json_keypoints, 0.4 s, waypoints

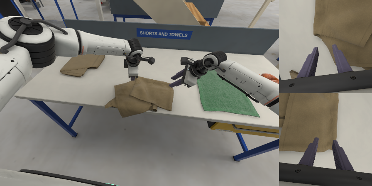R 654 -107 913, 39 39 -83, 92 -21 34, 40. L 677 135 914, 44 15 -89, -88 -16 -46, 40. Base. Head 9 49. Camera 147 12 1366, 65 10 -75, 15 -99 0
{"right": {"points": [607.3, -153.5, 1013.2, 626.8, -100.5, 903.1, 681.8, -112.8, 923.2]}, "left": {"points": [624.8, 117.9, 1020.8, 650.8, 130.6, 900.5, 703.6, 140.1, 928.1]}, "base": [0.0, 0.0, 0.000], "head": [0.152, 0.851]}

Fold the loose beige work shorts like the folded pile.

{"right": {"points": [576.7, -125.4, 1032.7, 593.9, -75.1, 920.7, 643.8, -112.3, 929.2]}, "left": {"points": [589.8, 197.1, 1038.2, 594.2, 173.0, 916.6, 650.7, 198.0, 930.1]}, "base": [0.0, -0.1, 0.000]}
